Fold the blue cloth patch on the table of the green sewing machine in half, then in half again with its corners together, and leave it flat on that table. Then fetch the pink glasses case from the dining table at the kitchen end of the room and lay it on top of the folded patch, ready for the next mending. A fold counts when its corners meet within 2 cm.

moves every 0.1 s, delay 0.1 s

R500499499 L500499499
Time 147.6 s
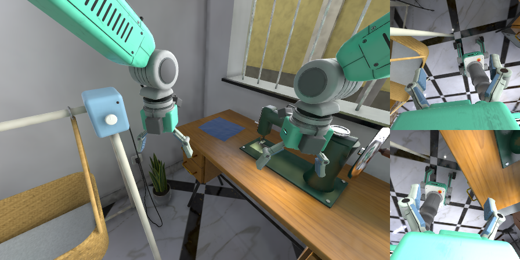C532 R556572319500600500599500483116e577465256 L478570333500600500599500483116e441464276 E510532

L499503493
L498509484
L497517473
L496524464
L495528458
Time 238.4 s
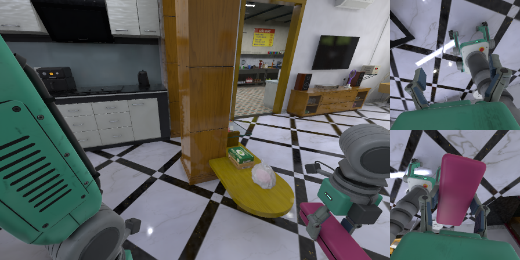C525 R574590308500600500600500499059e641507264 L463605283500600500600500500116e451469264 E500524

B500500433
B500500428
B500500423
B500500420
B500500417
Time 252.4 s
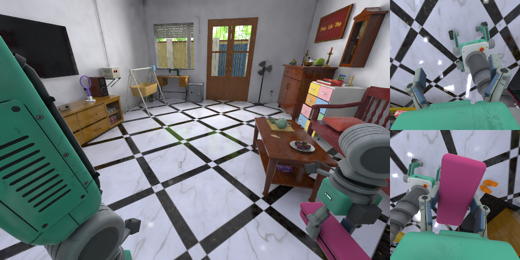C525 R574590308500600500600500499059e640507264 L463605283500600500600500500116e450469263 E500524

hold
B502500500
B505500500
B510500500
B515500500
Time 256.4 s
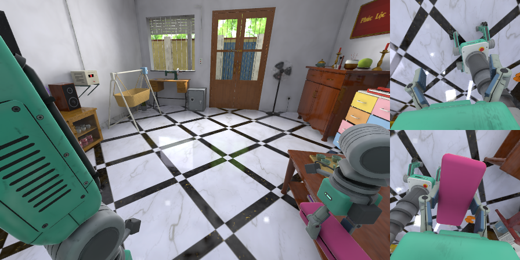C525 R574590308500600500600500499059e640507264 L463605283500600500600500500116e450469263 E500524

B561500500
B558500500
B556500501
B553500501
B549500500
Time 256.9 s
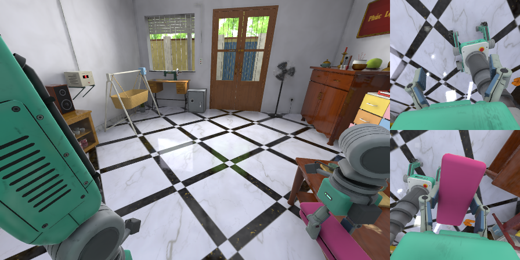C525 R574590308500600500600500499059e640507264 L463605283500600500600500500116e450469263 E500524

B544500500
B541500500
B538500500
B534500500
B529500500
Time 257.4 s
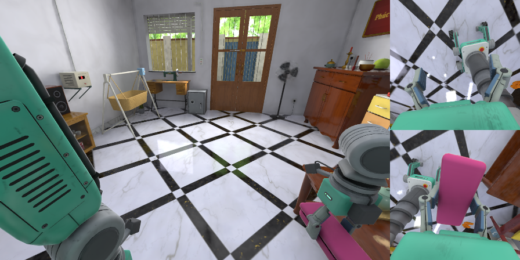C525 R574590308500600500600500499059e640507264 L463605283500600500600500500116e450469263 E500524

B525500500
B520500500
B516500500
B512500500
B508500500
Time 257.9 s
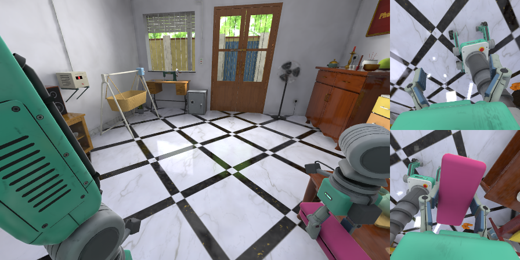C525 R574590308500600500600500499059e640507264 L463605283500600500600500500116e450469263 E500524

hold
B502500500
B505500500
B511500500
B515500500
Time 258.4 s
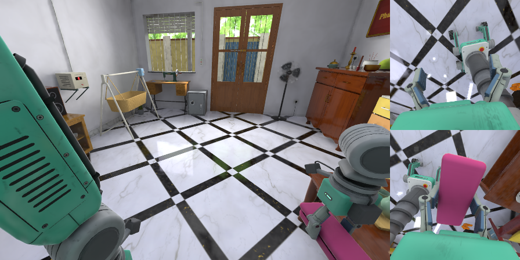C524 R574589308500600500600500499059e640507265 L463605283500600500600500500116e450470264 E500524

B520500500
B524500500
B528500500
B532500501
B536500501
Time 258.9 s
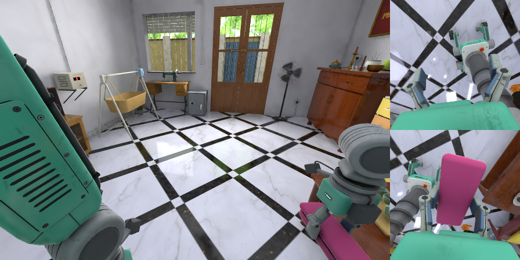C525 R574590308500600500600500499059e640507264 L463605283500600500600500500116e450470264 E500524

B540500500
B544500500
B548500500
B551500501
B554500501
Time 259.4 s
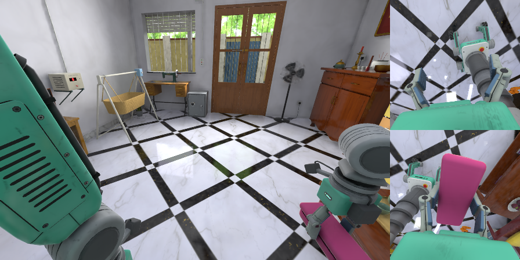C525 R574590308500600500600500499059e640507265 L463605283500600500600500500116e450470264 E500524

B558500500
B561500500
B564500500
B566500501
B568500501
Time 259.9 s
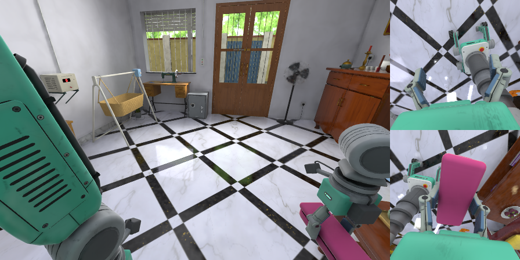C525 R574590308500600500600500499059e640507264 L463605283500600500600500500116e450469264 E500524

B570500501
B572500500
B575500500
B576500500
B577500501
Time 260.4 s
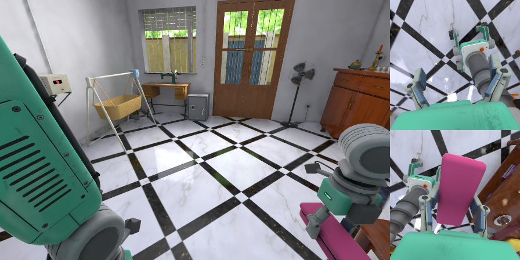C525 R574590308500600500600500499059e640507264 L463605283500600500600500500116e450469264 E500524

B577500501
B578500501
B579500500
B579500500
B579500501
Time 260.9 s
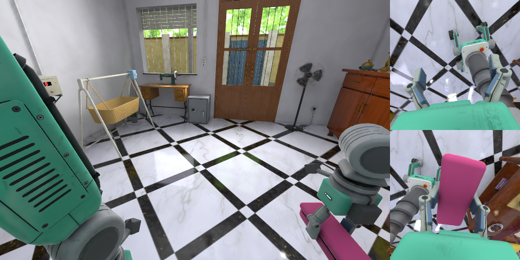C525 R574590308500600500600500499059e640507264 L463605283500600500600500500116e450469264 E500524

B578500501
B578500501
B577500500
B576500500
B574500501
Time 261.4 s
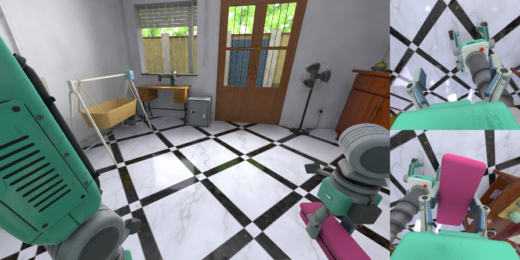C525 R574590308500600500600500499059e640507264 L463605283500600500600500500116e450469263 E500524

B573500501
B572500501
B569500500
B567500500
B565500500
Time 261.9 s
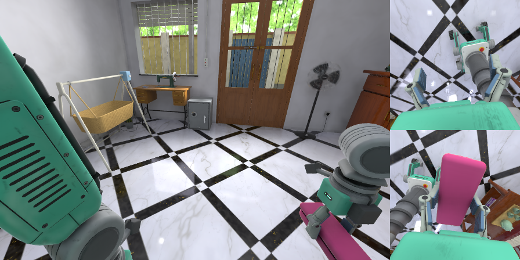C525 R574590308500600500600500499059e640507264 L463605283500600500600500500116e450469263 E500524

B562500501
B560500501
B556500500
B553500500
B549500500
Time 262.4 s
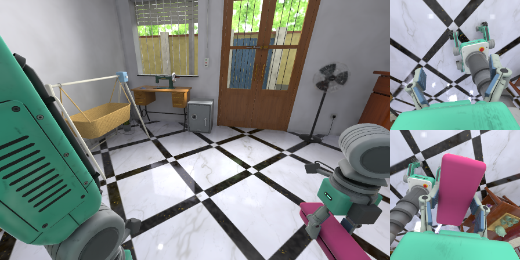C525 R574590308500600500600500499059e640507264 L463605283500600500600500500116e450469263 E500524

B545500501
B542500501
B538500500
B534500500
B530500500
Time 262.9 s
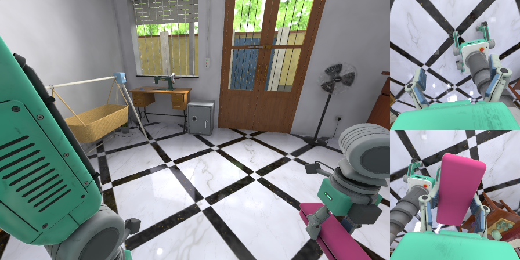C525 R574590308500600500600500499059e640507264 L463605283500600500600500500116e450469263 E500524

B526500500
B522500500
B517500500
B513500500
B508500500
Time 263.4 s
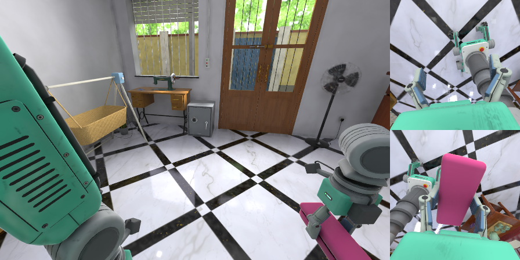C525 R574590308500600500600500499059e640507264 L463605283500600500600500500116e450469263 E500524

hold
B502500500
B505500500
B510500500
B514500500
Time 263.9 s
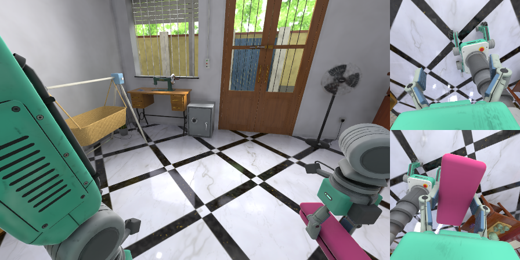C524 R574589308500600500600500499059e640507265 L463605283500600500600500500116e450470264 E500524

B519500500
B523500500
B528500500
B532500500
B536500500
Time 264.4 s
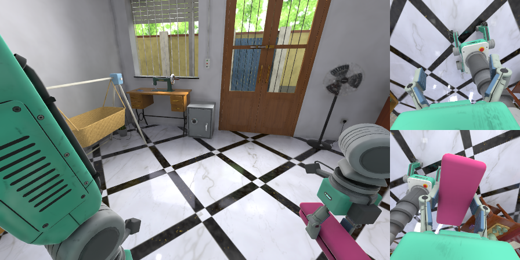C525 R574590308500600500600500499059e640507265 L463605283500600500600500500116e450470264 E500524

B540500500
B544500500
B547500500
B551500500
B555500500
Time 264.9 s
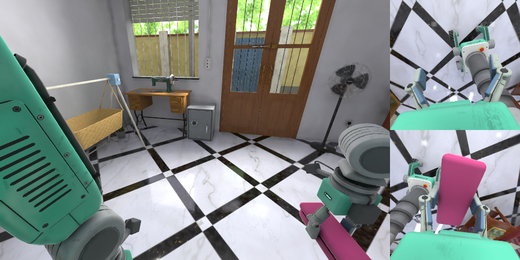C525 R574590308500600500600500499059e640507264 L463605283500600500600500500116e450470264 E500524

B558500500
B560500500
B563500499
B566500499
B569500500
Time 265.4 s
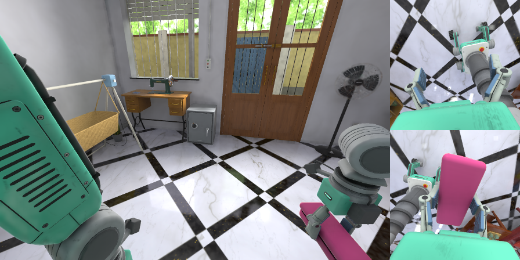C525 R574590308500600500600500499059e640507265 L463605283500600500600500500116e450470264 E500524

B571500500
B573500500
B574500500
B575500500
B577500500
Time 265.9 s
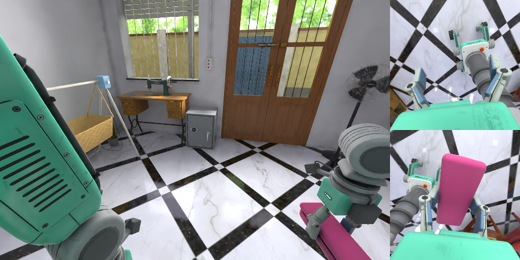C525 R574590308500600500600500499059e640507264 L463605283500600500600500500116e450469264 E500524

B578500500
B578500499
B578500499
B579500500
B579500500
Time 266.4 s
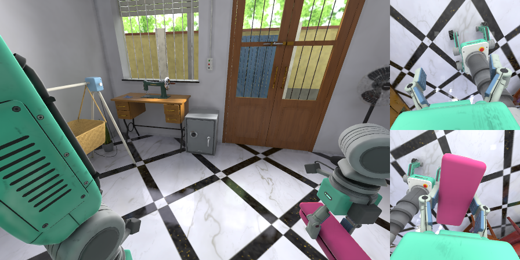C525 R574590308500600500600500499059e640507264 L463605283500600500600500500116e450469264 E500524

B579500500
B578500500
B577500500
B576500499
B574500499
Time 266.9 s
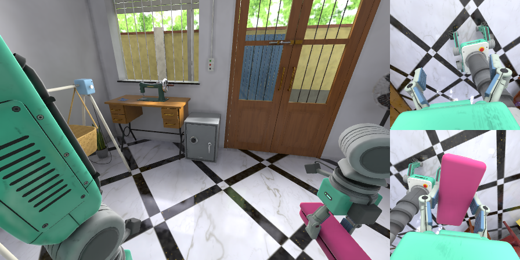C525 R574590308500600500600500499059e640507264 L463605283500600500600500500116e450469263 E500524

B572500500
B571500500
B569500500
B567500500
B563500500
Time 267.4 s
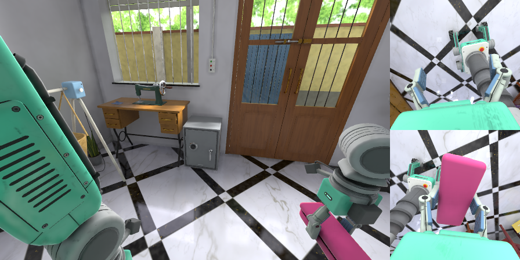C525 R574590308500600500600500499059e640507264 L463605283500600500600500500116e450469263 E500524

B561500500
B558500500
B555500500
B551500500
B548500500
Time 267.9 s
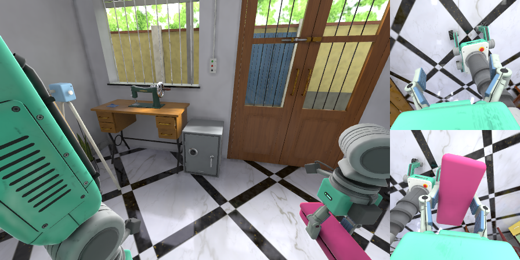C525 R574590308500600500600500499059e640507264 L463605283500600500600500500116e450469263 E500524

B544500499
B540500499
B536500500
B532500500
B528500500
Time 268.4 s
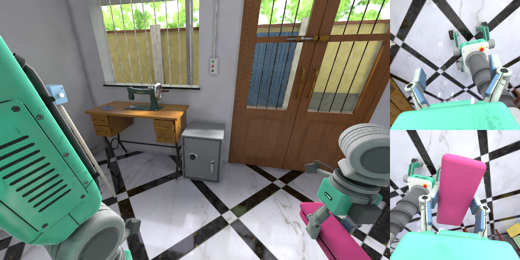C525 R574590308500600500600500499059e640507264 L463605283500600500600500500116e450469263 E500524

B524500500
B519500500
B514500500
B510500500
B506500500
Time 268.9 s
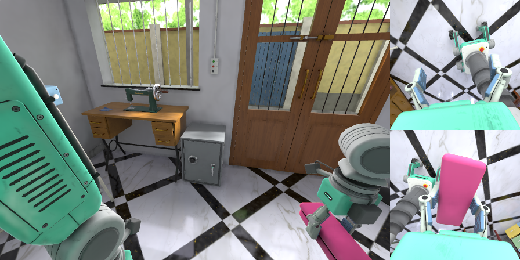C525 R574590308500600500600500499059e640507264 L463605283500600500600500500116e450469263 E500524

hold
hold
hold
hold
hold
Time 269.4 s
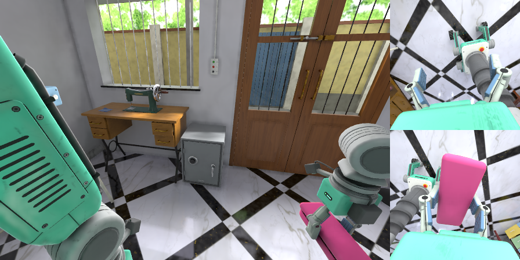C525 R574590308500600500600500499059e640507264 L463605283500600500600500500116e450469264 E500524

B502500500
B507500500
B514500500
B523500500
B531500500
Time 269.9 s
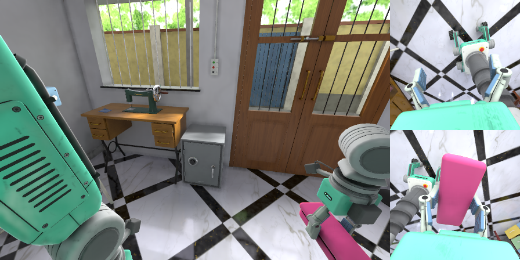C524 R574590308500600500600500499059e640507264 L463605283500600500600500500116e450470263 E500524

B539500500
B546500500
B553500499
B558500499
B563500500
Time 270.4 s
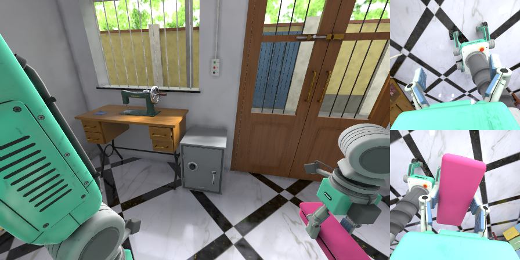C525 R574590308500600500600500499059e640507262 L463605283500600500600500500116e450470261 E500524

B567500500
B570500500
B573500500
B574500500
B575500500
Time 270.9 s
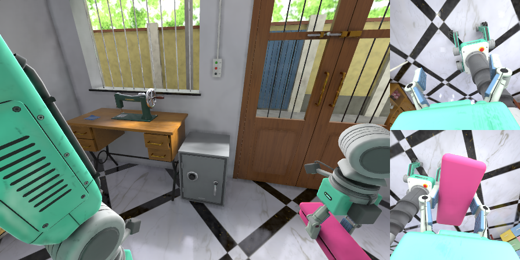C525 R574590308500600500600500499059e640507260 L463605283500600500600500500116e450470260 E500524

B574500500
B572500500
B570500499
B567500499
B562500500
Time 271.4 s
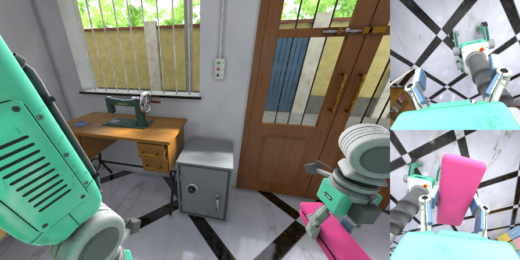C525 R574590308500600500600500499059e640507261 L463605283500600500600500500116e450469260 E500524

B557500500
B551500500
B545500500
B538500500
B530500500
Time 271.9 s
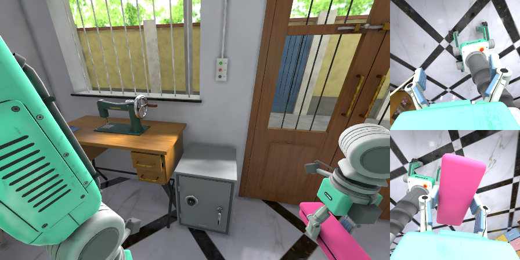C525 R574590308500600500600500499059e640507262 L463605283500600500600500500116e450469261 E500524

B522500500
B514500500
hold
B504500504
B509500510
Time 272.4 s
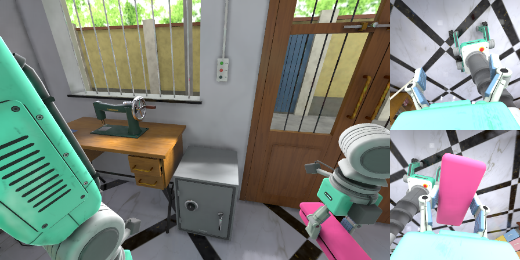C525 R574590308500600500600500499059e640507264 L463605283500600500600500500116e450469263 E500524

B517500517
B525500525
B532501532
B539502539
B545502545
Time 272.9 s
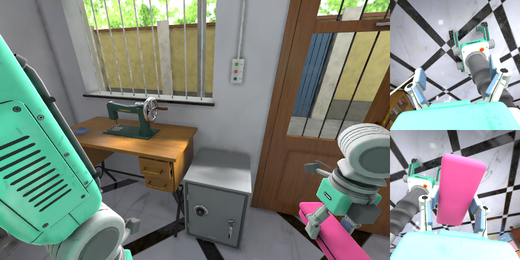C525 R574590308500600500600500499059e640507261 L463605283500600500600500500116e451470263 E500524

B550502552
B555503557
B560504562
B565504566
B569504570
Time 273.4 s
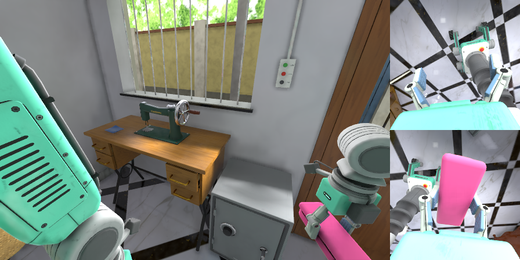C524 R573590308500600500600500499059e640507258 L462605283500600500600500500116e451470262 E500524

B571504572
B573505575
B575506577
B575506577
B575505577
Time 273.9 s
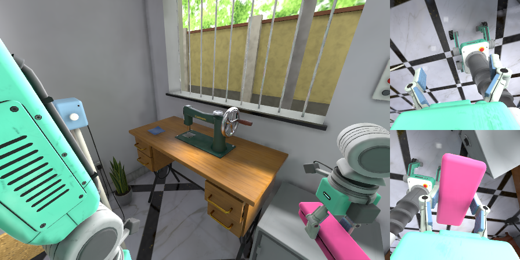C525 R573590308500600500600500499059e640507257 L462605283500600500600500500116e450469261 E500524

B574505576
B573505574
B571505572
B568504569
B564504566
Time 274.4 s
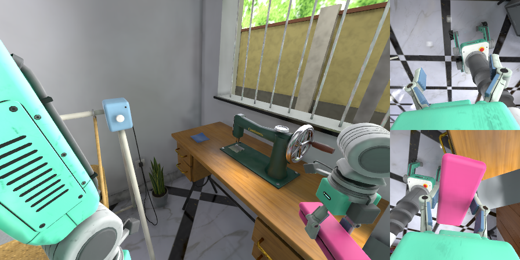C525 R573590308500600500600500499059e640507257 L462605283500600500600500500116e450469261 E500524

B560504562
B555503557
B549502551
B543502545
B537501538
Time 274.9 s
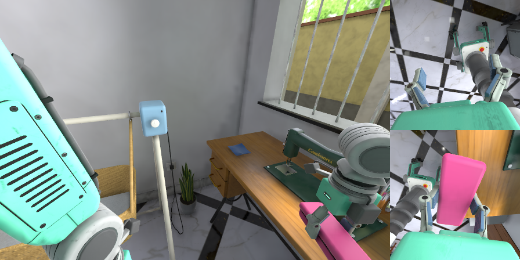C525 R573590308500600500600500499059e640507259 L462605283500600500600500500116e451469262 E500524

B531501531
B524501524
B517500518
B509500510
B506500503
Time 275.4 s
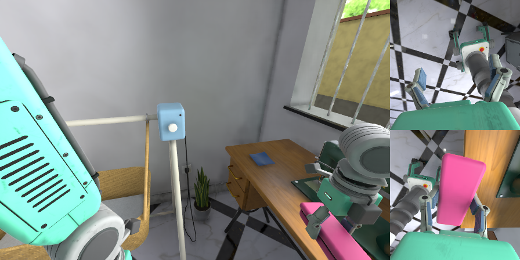C525 R574590308500600500600500499059e641507263 L463605283500600500600500500116e451469263 E500524

B512500500
B525500500
B538500500
B550500499
B559500499
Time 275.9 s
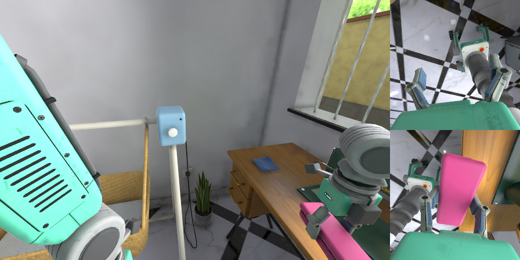C524 R574590308500600500600500499059e640507262 L463605283500600500600500500116e451470261 E500524

B563500500
B564500500
B560500500
B554500500
B544500500
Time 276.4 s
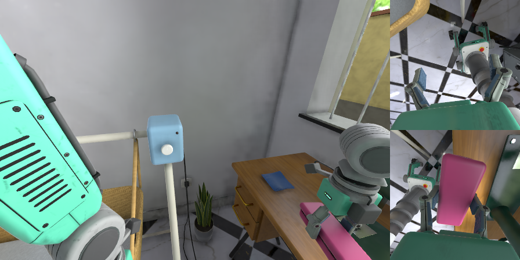C525 R574590308500600500600500499059e640507261 L463605283500600500600500500116e450469260 E500524

B532500500
B518500500
hold
hold
hold
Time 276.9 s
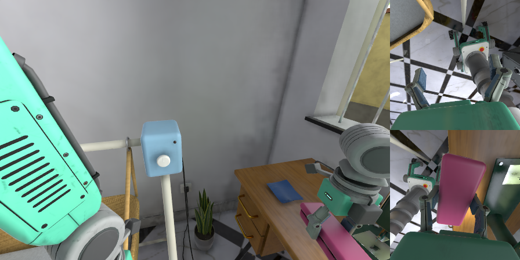C525 R574590308500600500600500499059e640507264 L463605283500600500600500500116e450469263 E500524

hold
hold
hold
hold
hold
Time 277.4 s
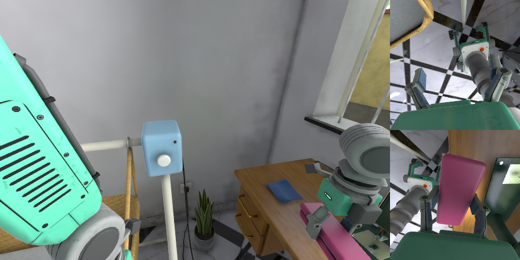C525 R574590308500600500600500499059e640507264 L463605283500600500600500500116e450469264 E500524

R502500510500499500500
R505502523500498500500
R507504537500496500500
R509506546500495500500e489507521
R510506551501495500500e487510524
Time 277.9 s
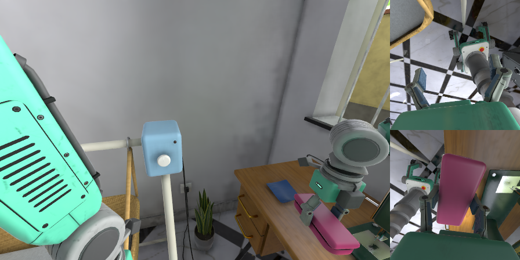C525 R576591319500600499600500504059e638508268 L463605283500600500600500500116e450469264 E500524

R512507554501495500500e486510525
R512506555501494500500e483510526
R511506555501494500500e481512527
R511507554502494500500e479515528
R511507553502495499500e478517528
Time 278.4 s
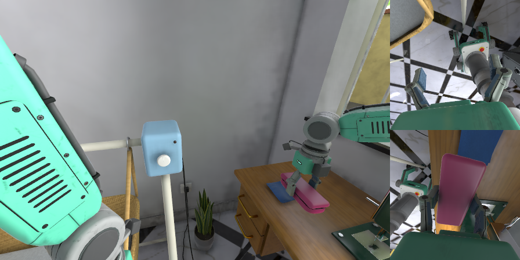C525 R583596348500600499599501513059e630513281 L463605283500600500600500500116e451469263 E500524

R511510551501494499500e476521529
R509514547501494500500
R507523535
R504529522
R502529509
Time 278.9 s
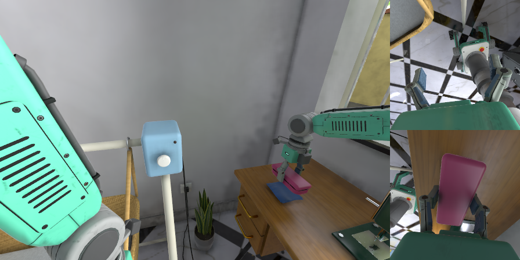C525 R588605371500600499598501521059e618523294 L463606283500600500600500500116e451469263 E500524

R500524502
R499518499
R499513499
R499512499e499513503
R499511499
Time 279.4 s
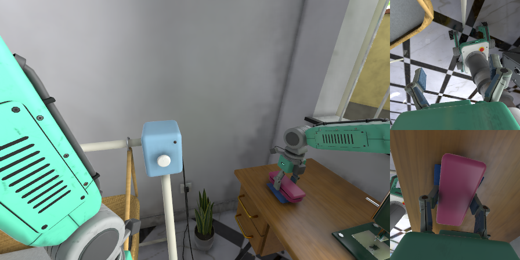C525 R589617372500600500598500521059e615530298 L463605283500600500600500500116e451469263 E500524

R500506499
hold
hold
hold
R499498499500500500500
hold
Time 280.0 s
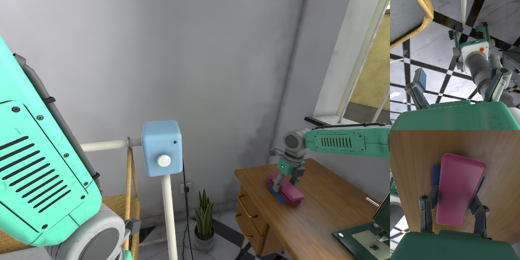C525 R589619373499600500598501521059e616532299 L463605283500600500600500500116e451469263 E500524

hold
hold
R499498499
hold
hold
hold
R499498499500500500523
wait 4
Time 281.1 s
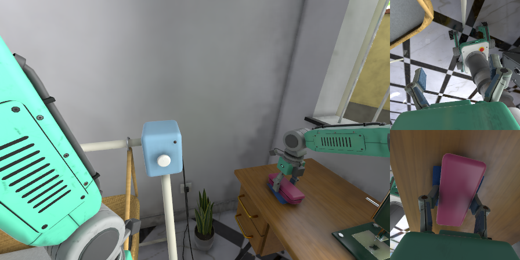C525 R589619373499600499598501521068e616532298 L463605283500600500600500500116e451469263 E500524

hold
R500496499
R500488498501500499500
R499477498
R498463497
